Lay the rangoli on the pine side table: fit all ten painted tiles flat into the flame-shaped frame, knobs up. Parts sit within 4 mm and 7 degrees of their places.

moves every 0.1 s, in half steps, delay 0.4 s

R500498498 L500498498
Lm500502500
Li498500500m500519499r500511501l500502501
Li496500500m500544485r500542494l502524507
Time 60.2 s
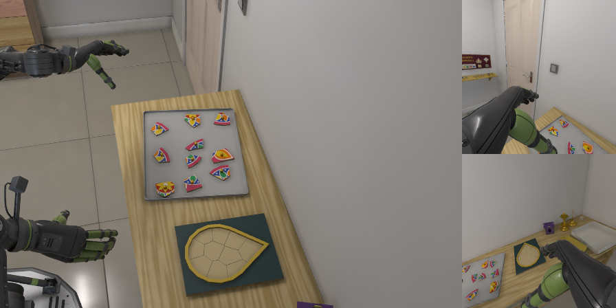C550 R439733390526568569592506460096t515488623i521606624m504606625r487607622l472604602e416717294 L435733518575566504481527406096t515512623i521394624m504394625r487393622l472396602e341747531

R500500498 Li495500500m502556462r502564467l506554496
Lm502543456r503553448l507562468
Li498500500m502520467r502525452l504540454
Lm501505486l502514464
Lm500501493
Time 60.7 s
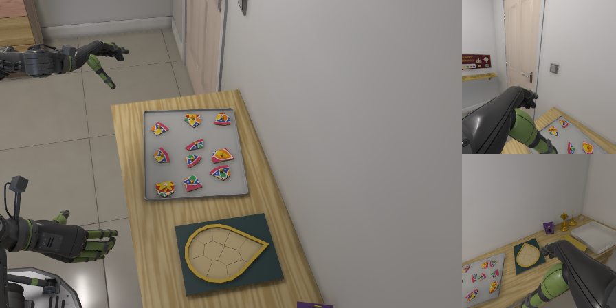C550 R439732390526568569592506460096t515488623i521606624m504606625r487607622l472604602e416717294 L435733518575566504481527406087t515512623i518395624m504426619r487420621l473409608e341747531

Lm500500495r500500498l501500497
R500494498 L500494498r500500499l501500498
R500484498e500484500 L500482498l501500498e500484500
R500468498e500468500 L500468498e500470500
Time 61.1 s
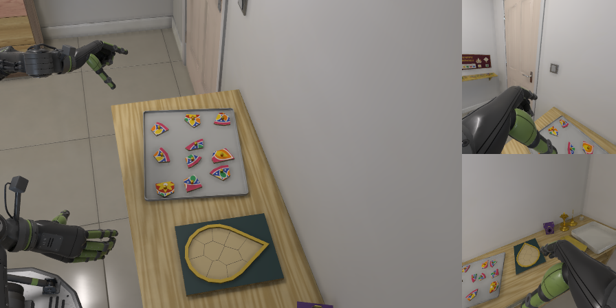C550 R439733390526568569592506460096t515488623i521606624m504606625r487607622l472604602e416717294 L435733518575566504481527406071t515512623i516395624m506457579r490460568l478462565e341747531

R500456498e500458500 L500454498l500500498e500456500
R500448498e500454500 L500446498e500446502
R500452498e500456500 L500450498e500452502
R498458498e500460500 L500458498l500499499e500460500
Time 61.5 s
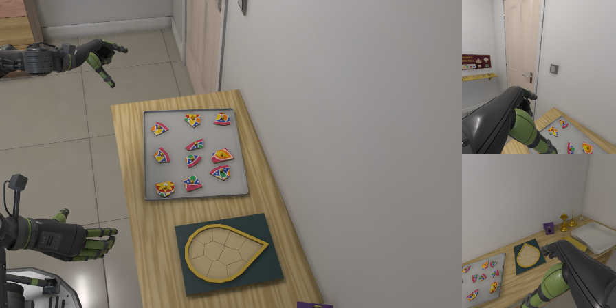C550 R439730390526568569592506460096t515488623i521606624m504606625r487607622l472604602e416716294 L435731518575566504481527406072t515512623i516395624m506457574r490460566l479462562e341746531

R500460498e500462500 L500460498e500462500
R500460498e500462500 L500458498e500462500
R500460498e500462500 L500460496e500464500
R500460498e500462500 L500460496e500462500
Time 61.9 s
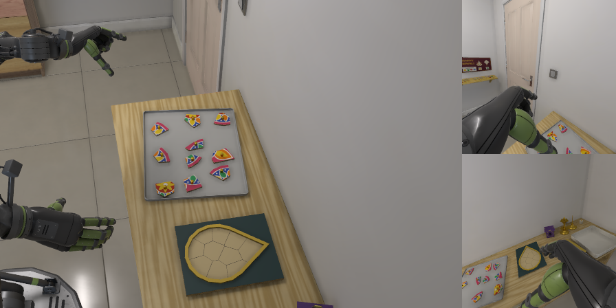C550 R439720390526568569592506460096t515488623i521606624m504606625r487607622l472604602e416706294 L436721518575566504481527406072t515512623i516395624m506457574r490460566l479462561e341735531

R500462498e500462500 L498460498e500464500
R498462496e500464498 L498462498e500464500
R498466496e500466498 L500466498e500468498
R500476498e502472498 L500474498e500480498
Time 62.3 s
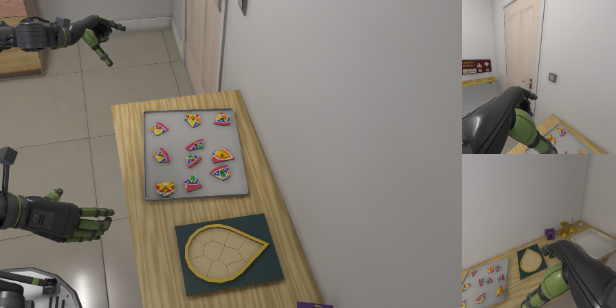C550 R439711390526568569592506460096t515488623i521606624m504606625r487607622l472604602e416698294 L436712518575566504481527406072t515512623i516395624m506457574r490460566l478461560e341727531

hold
hold
hold
hold
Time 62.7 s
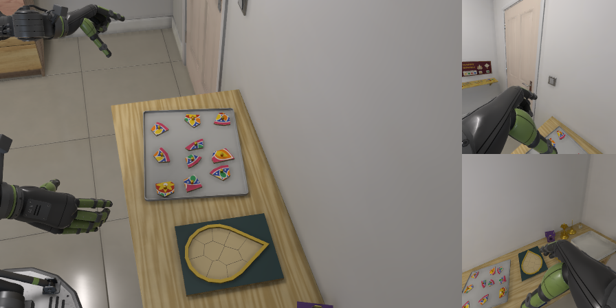C550 R439704390526568569592506460096t515488623i521606624m504606625r487607622l472604602e416690294 L436704518575566504481527406072t515512623i516395624m506457574r490460566l478461560e341719531

hold
B501500500
B509501499
B521503498
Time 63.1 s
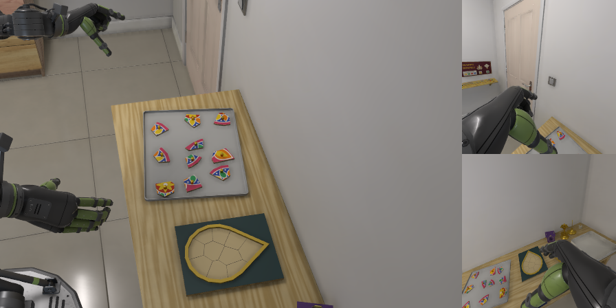C550 R439703390526568569592506460096t515488623i521606624m504606625r487607622l472604602e416688294 L436704518575566504481527406072t515512623i516395624m506457574r490460566l478461560e341718531

B533505497
B543507497
B551508496
B554508496
B553508496
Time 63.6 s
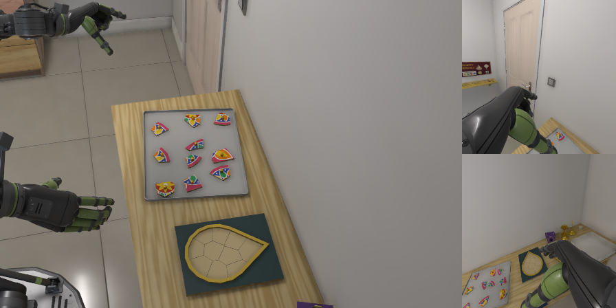C550 R441703390526568569591505460096t515488623i521606624m504606625r487607622l472604602e420688295 L438703519575566504481528406072t515512623i516395624m506457574r490460566l478461560e345718532

B549508496
B543507496
B533505497
B521503498
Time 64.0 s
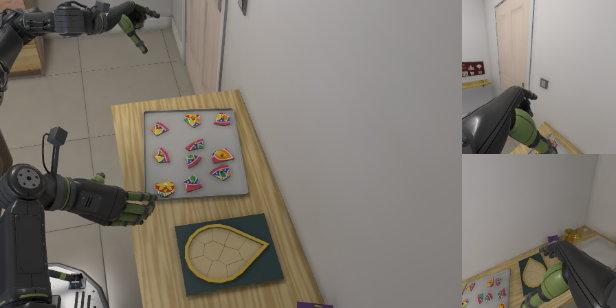C550 R464703395526568568591506459096t515488623i521606624m504606625r487607622l472604602e439688300 L462704524575566503480527406072t515512623i516395624m506457574r490460566l478461560e367718537

B508501499
hold
hold
L498498498
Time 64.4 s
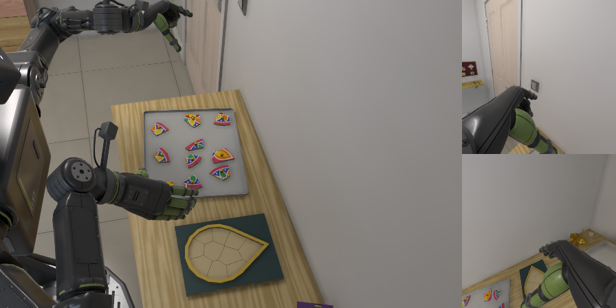C550 R483704399527568568591506458096t515488623i521606624m504606625r487607622l472604602e456688304 L482704527575566502478527406072t515512623i516395624m506457574r490460566l478461560e387718542

hold
hold
hold
hold
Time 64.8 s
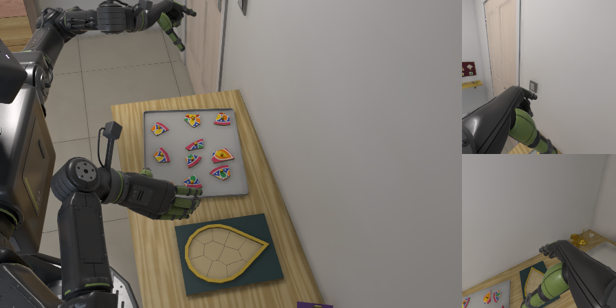C550 R483703398528568568590505458096t515488623i521606624m504606625r487607622l472604602e458688304 L483703527575566502478527406072t515512623i516395624m506457574r490460566l478461560e389719542

hold
hold
Le510514497
Le517528494
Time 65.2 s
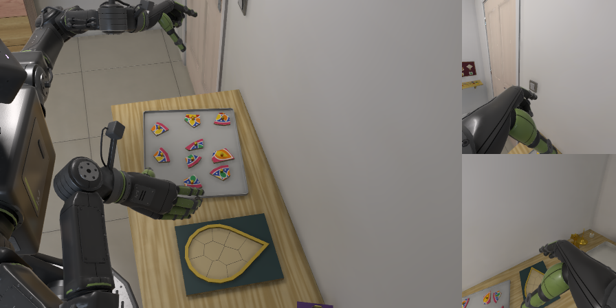C550 R484703399527568568590506458096t515488623i521606624m504606625r487607622l472604602e458688304 L484704527575566502478527406072t515512623i516395624m506457574r490460566l478461560e389718542

Le523534492
Le521532492
hold
L498498498
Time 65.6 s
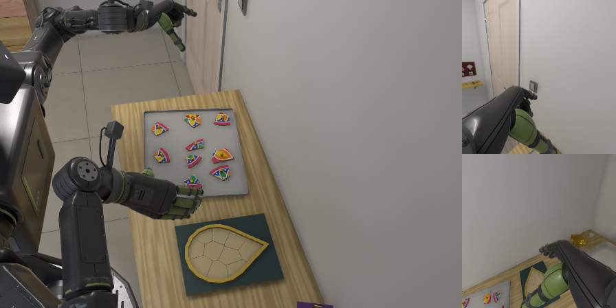C550 R484703399527568568590506458096t515488623i521606624m504606625r487607622l472604602e458688304 L484704527575566502478527406072t515512623i516395624m506457574r490460566l478461560e390719542

hold
hold
L498502496500500502500t500497501i499503501
L499512494500500504500t500488501i499511501
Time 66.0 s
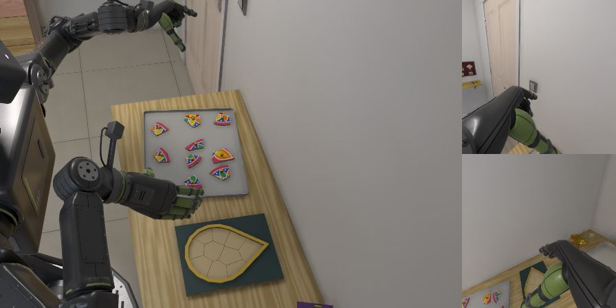C550 R484703399527568568590506458096t515488623i521606624m504606625r487607622l472604602e458688304 L484704527575566502478527406072t515512623i516395624m506457574r490460566l478461560e394725541

L499530490501498510500i500511501
L499546486499498514500t500487500i500513500
L500566482500498518500t500489500i500512500
L500582478500498518500t500487500i500513500
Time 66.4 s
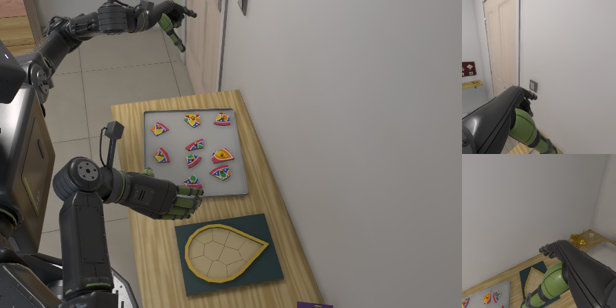C550 R484703399527568568590506458096t515488623i521606624m504606625r487607622l472604602e458688304 L484705527575567502478527406071t515512623i515395624m506457574r490460566l478461560e394725541

L499590476500496518500t500486500i500513500
L499594476498496520500t500488500i500512500
L499594476498498518500t500490500i500512500e507522491
L499596476498498518500t500491500i500510500e507532489
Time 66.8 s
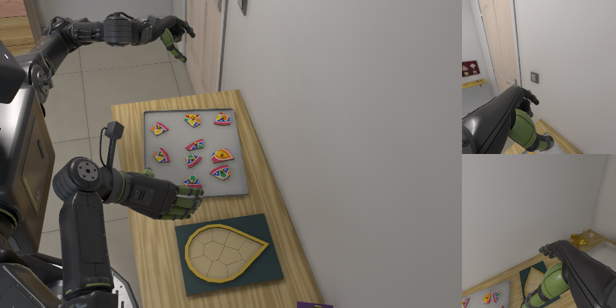C550 R484703399527568568590506458096t515488623i521606624m504606625r487607622l472604602e458688304 L484718524566575503476525406045t515495624i515413625m506457574r490460566l478461560e394725541

L499596476498498518500t500492500i500505500e510540485
L499596476496498519500t500498500i500503500e514544478
L499594476496496519500t500497500e514546476
L499594476496496519500t501493498i501509498m500500499r500500499l501500499e513546474
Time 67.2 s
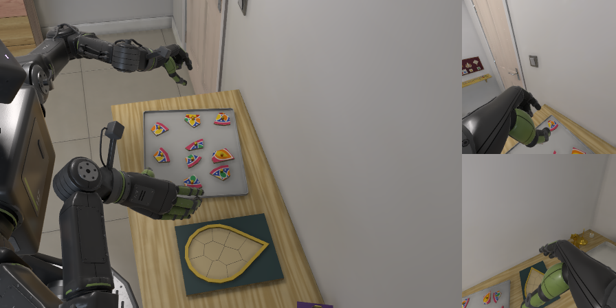C550 R484703399527568568590506458096t515488623i521606624m504606625r487607622l472604602e458688304 L483739519555583503475520405023t515481624i515428625m506457574r490460566l478461560e395730539

L499596476496498519500t500498500i500501500m500500501
L500598478496498519500t501492498i501509498m500500499
L500596478496498519500t499502501i499496501m500500501
L500592478496498519500r500500501l500500501
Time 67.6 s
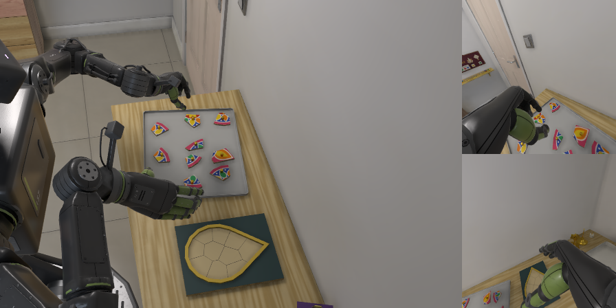C550 R484703399527568568590506458096t515488623i521606624m504606625r487607622l472604602e458688304 L483761514543590502475514404016t515475624i515432625m506457574r490460566l478461560e397739535

L498584480494498517500e511532475
L498572482495498515500e512524479
L499556486495498513500t500501500
L501542490497498508500
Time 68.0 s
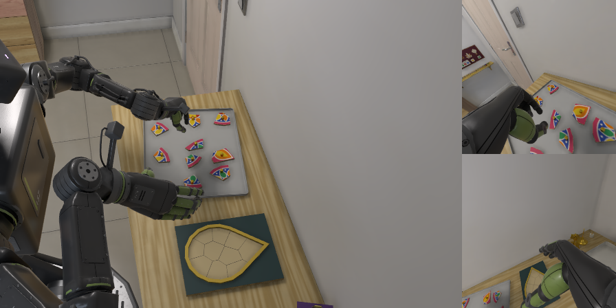C550 R484703399527568568590506458096t515488623i521606624m504606625r487607622l472604602e458688304 L483783509530596500475508403009t516470624i516436625m506457574r490460565l479461559e399750528

L499526494499498506500
L498512496
hold
L498500498498500500500
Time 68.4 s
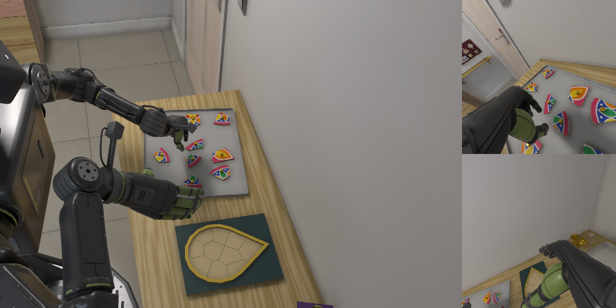C550 R484703399527568568590506458096t515488623i521606624m504606625r487607622l472604602e458688304 L482798506519598497476501403013t515473624i515433625m506457574r490460566l479461560e402756523

hold
hold
hold
hold
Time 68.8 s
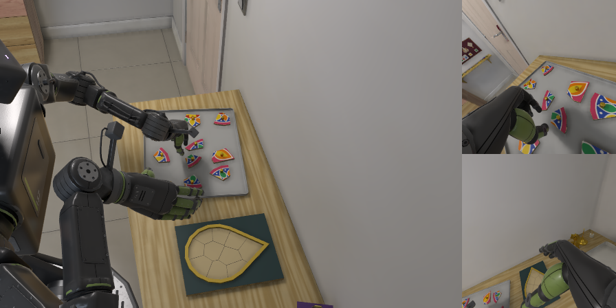C550 R484703399527568568590506458096t515488623i521606624m504606625r487607622l472604602e458688304 L482801505517598496477501403014t515474624i515433625m506457574r490460566l479461560e402758522

L498496500
L496494500
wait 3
L511508493
L523520488
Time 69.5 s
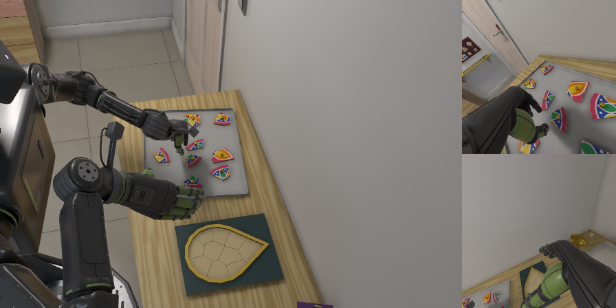C550 R484703399527568568590506458096t515488623i521606624m504606625r487607622l472604602e458688304 L482801505517598496477500403014t515474624i515433625m506457574r490460566l479461560e402757522

L529530487
L527532489t500495500i500505500
L519526494
L510518497t500495500i500505500
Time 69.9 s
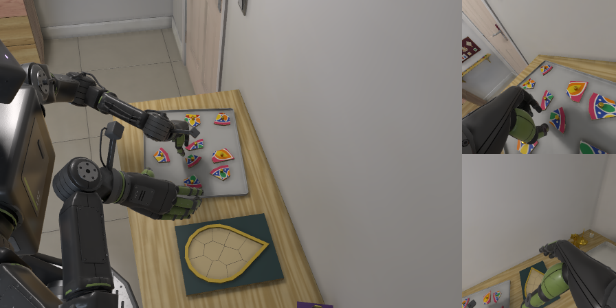C550 R484703399527568568590506458096t515488623i521606624m504606625r487607622l472604602e458688304 L484802504517598496477500403014t515474624i515433625m506457574r490460566l479461560e403758521

L504508498t500496500i500505500
Lt500496500i501505500
Lt500496500i501505500
Lt500496500i501506500
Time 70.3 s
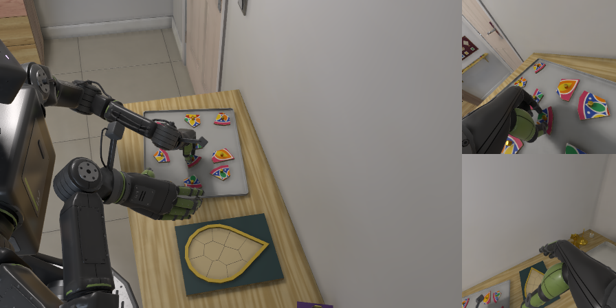C550 R484703399527568568590506458096t515488623i521606624m504606625r487607622l472604602e458688304 L489809503517598496477500403008t515470624i515437626m506457574r490460566l479461560e407762516

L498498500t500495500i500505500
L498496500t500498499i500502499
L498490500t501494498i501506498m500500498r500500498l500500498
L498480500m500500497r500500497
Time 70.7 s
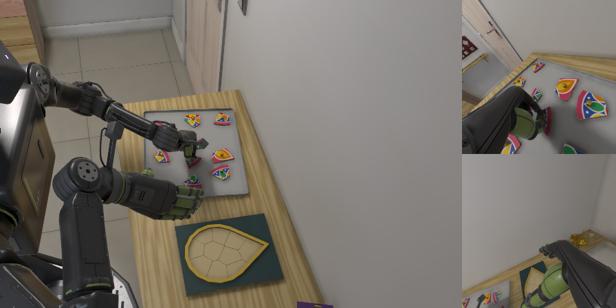C550 R484703399527568568590506458096t515488623i521606624m504606625r487607622l472604602e458688304 L490810502517598496477500403001t515466624i516442626m506457574r490460566l479461560e407762516

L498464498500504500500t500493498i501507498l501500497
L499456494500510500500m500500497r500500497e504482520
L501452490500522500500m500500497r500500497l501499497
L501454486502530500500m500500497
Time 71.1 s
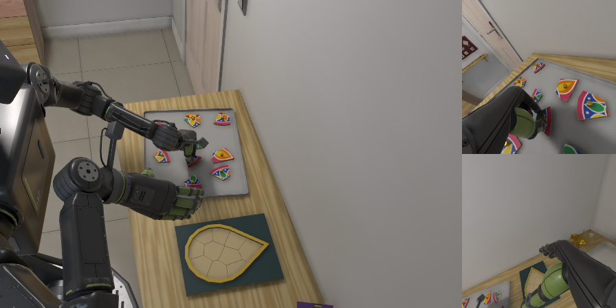C550 R484703399527568568590506458096t515488623i521606624m504606625r487607622l472604602e458688304 L490808503517598496477500403000t515464624i516443626m506457573r490460566l479461559e407762516

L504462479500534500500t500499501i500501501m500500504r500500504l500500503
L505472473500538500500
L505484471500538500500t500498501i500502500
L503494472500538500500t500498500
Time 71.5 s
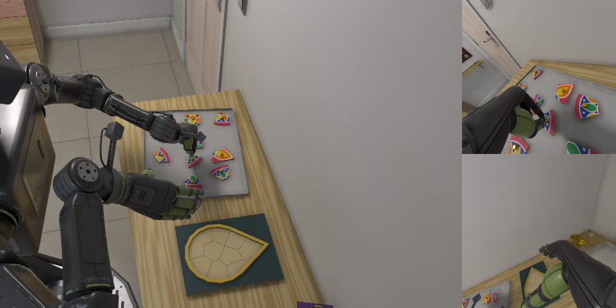C550 R484703399527568568590506458096t515488623i521606624m504606625r487607622l472604602e458688304 L490799501516598494466500406000t515460623i517448625m506457570r490460562l479460556e408758520

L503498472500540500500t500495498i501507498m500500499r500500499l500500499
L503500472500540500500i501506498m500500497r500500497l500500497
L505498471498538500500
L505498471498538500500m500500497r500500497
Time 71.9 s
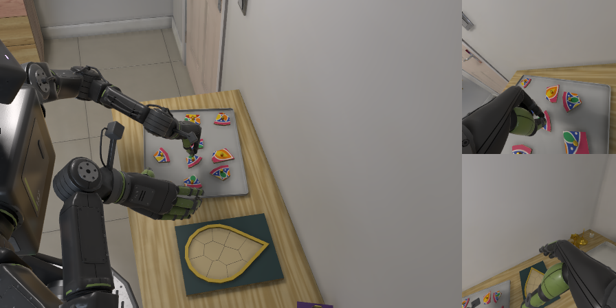C550 R484703399527568568590506458096t515488623i521606624m504606625r487607622l472604602e458688304 L491795495514599490441500419000t515461625i516448626m506457574r490460566l479461559e406754524

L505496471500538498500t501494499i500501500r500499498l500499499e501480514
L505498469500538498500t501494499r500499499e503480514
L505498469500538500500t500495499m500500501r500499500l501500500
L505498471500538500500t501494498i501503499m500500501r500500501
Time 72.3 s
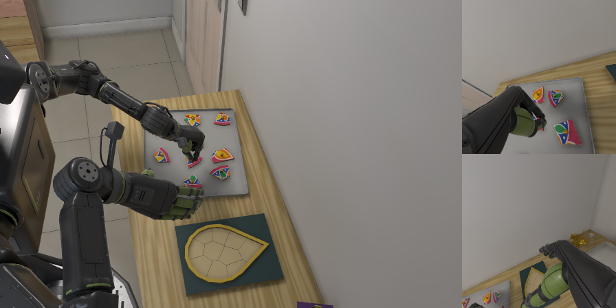C550 R484703399527568568590506458096t515488623i521606624m504606625r487607622l472604602e458688304 L492795489510599486420500440000t514462624i517451625m506457571r490460563l478461557e405751527

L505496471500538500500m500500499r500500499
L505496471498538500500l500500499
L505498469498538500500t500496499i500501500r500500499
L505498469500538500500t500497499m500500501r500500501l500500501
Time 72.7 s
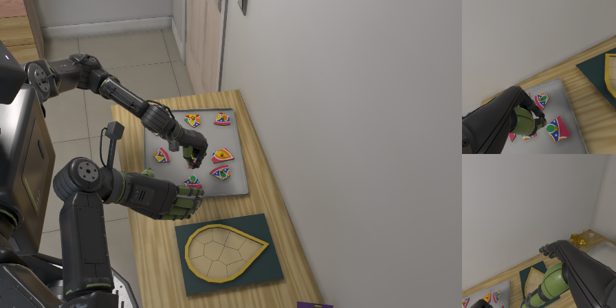C550 R484703399527568568590506458096t515488623i521606624m504606625r487607622l472604602e458688304 L493795483506599484406500466000t515461625i517449625m506457570r490459562l479460556e406747529

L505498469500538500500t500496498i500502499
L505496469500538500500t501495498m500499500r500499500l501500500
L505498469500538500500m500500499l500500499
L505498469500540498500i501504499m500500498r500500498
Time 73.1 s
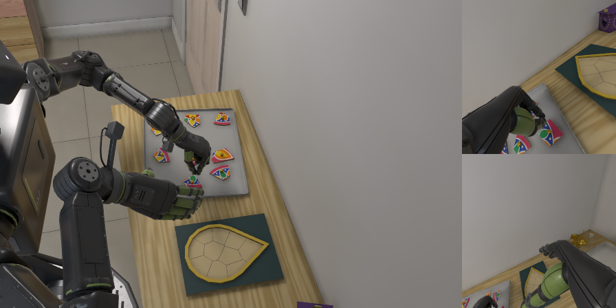C550 R484703399527568568590506458096t515488623i521606624m504606625r487607622l472604602e458688304 L494795476501598482400500494000t515461625i517449625m506457569r490459562l479460556e408745530

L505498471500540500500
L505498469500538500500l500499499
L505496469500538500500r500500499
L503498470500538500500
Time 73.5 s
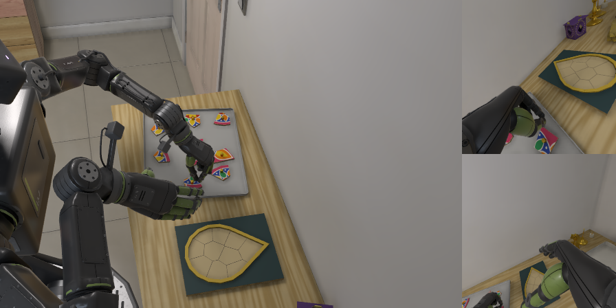C550 R484703399527568568590506458096t515488623i521606624m504606625r487607622l472604602e458688304 L496795470496598483403500523000t515460624i517448625m506456569r490459562l479460556e412744530

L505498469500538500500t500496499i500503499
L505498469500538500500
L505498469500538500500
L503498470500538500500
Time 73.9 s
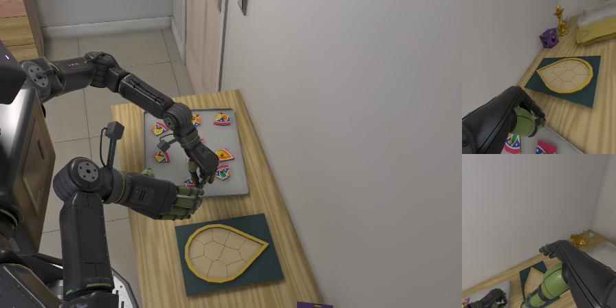C550 R484703399527568568590506458096t515488623i521606624m504606625r487607622l472604602e458688304 L497795463491598485413500550000t515460624i517449626m506457568r490459561l478460555e418743528

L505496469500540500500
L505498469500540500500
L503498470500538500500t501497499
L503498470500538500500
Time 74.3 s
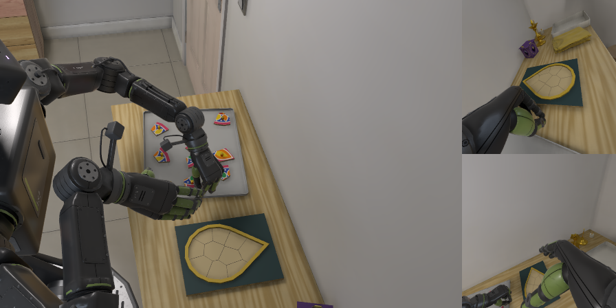C550 R484703399527568568590506458096t515488623i521606624m504606625r487607622l472604602e458688304 L498795457487598488431500573000t514460624i517449626m506457568r490459560l478459555e425744523

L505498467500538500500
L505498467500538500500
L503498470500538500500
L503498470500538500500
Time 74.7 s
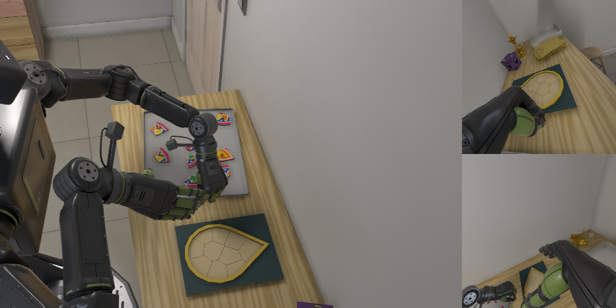C550 R484703399527568568590506458096t515488623i521606624m504606625r487607622l472604602e458688304 L499795450484598492456500590000t514460624i517449626m506457568r490459560l478459555e433745517

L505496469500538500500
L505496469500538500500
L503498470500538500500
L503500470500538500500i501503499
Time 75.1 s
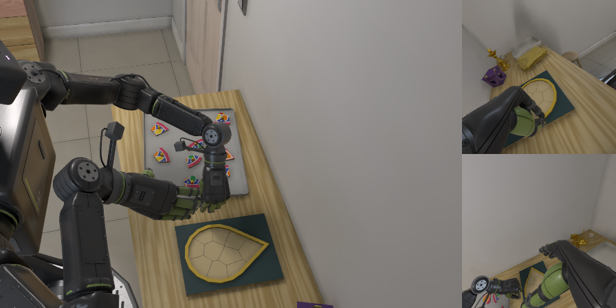C550 R484703399527568568590506458096t515488623i521606624m504606625r487607622l472604602e458688304 L500795444482598497483500599000t515460624i517449626m506457568r490459560l478459555e442746508

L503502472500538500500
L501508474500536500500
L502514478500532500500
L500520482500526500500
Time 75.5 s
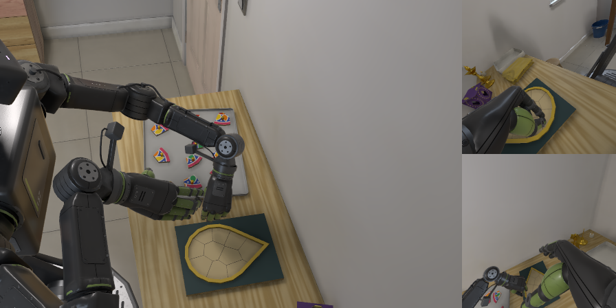C550 R484703398527568568590506458096t515488623i521606624m504606625r487607622l472604602e458688304 L501795437482598502512500599000t515460624i517449626m506457568r490459560l478459555e450744498

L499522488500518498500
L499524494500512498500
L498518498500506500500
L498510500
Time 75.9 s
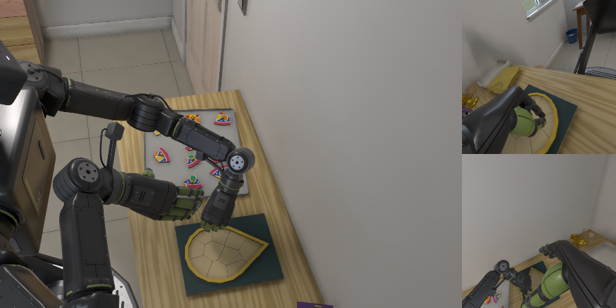C550 R484703398527568568590506458096t515488623i521606624m504606625r487607622l472604602e458688304 L502797432483598506537501593000t515460624i518449626m506457568r490459560l478459555e457742485

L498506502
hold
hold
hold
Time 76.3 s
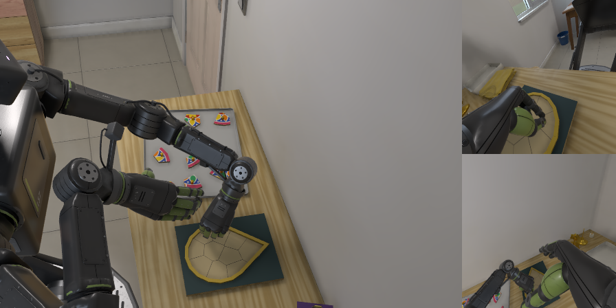C550 R484703398527568568590506458096t515488623i521606624m504606625r487607622l472604602e458688304 L502802430484598507544501590000t515460624i518449626m506457568r490459560l478459555e459742479

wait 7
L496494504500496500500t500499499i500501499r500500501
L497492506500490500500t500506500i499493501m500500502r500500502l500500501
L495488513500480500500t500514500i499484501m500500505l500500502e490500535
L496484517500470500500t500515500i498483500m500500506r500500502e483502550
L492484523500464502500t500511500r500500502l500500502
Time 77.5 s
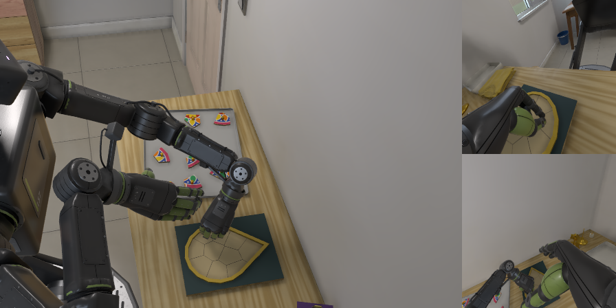C550 R484703398527568568590506458096t515488623i521606624m504606625r487607622l472604602e458688304 L502803430484598507544501590000t515460624i518449626m506457568r490459560l478459555e459742478

L491486527500462502500
L491488529500462502500t500501500i499498500r500500502
L491490529500462502500r500500502l500500501
L493494529498462502500
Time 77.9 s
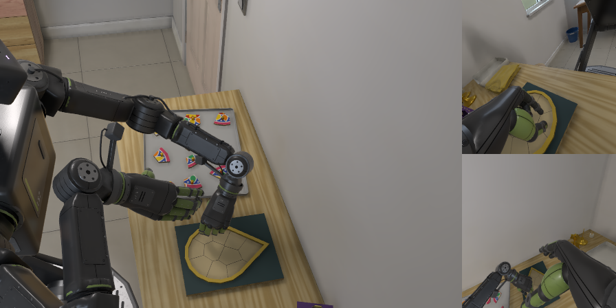C550 R484703398527568568590506458096t515488623i521606624m504606625r487607622l472604602e458688304 L502801432483598505531500595009t515471624i517436626m506457573r490459562l478460556e456743486

L491498529498462500500t500499500r500501501l501501502
L491498531500462500500
L491498531500462502500l501501501
L491498529498462502500
